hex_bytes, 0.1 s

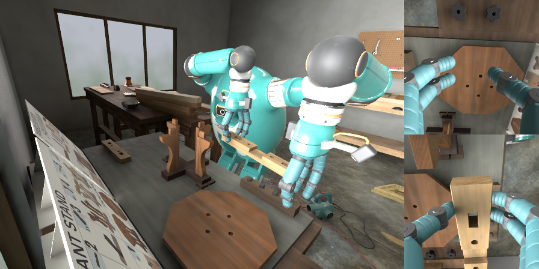R 115 236 603, 0 100 1, 75 0 67, 37, tips 0 -26 144, 12 28 146, -12 28 146. L 189 232 310, -2 100 1, -75 -1 -66, 39, tips 0 28 145, 12 -28 147, -12 -28 146. Base. Camera 1248, 2 36 93, 100 -5 0

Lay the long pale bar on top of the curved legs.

8B47E36ED7F77F77FFD1D8008008008008008008008008008067FD7FF800800800B16800800800800800800800800800800800800
